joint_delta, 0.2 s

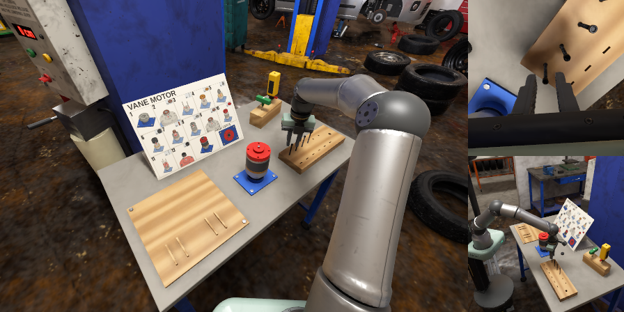R joints 23 43 29 78 -22 65 14, 647 -54 90, 0 0 -100, -10 -100 0, 24. Torso joints 489. Base. Head 2 45. Camera 14 153 645, 70 3 -71, 4 -100 0

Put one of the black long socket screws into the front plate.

R500501499501500497500500 B500500500 E499500
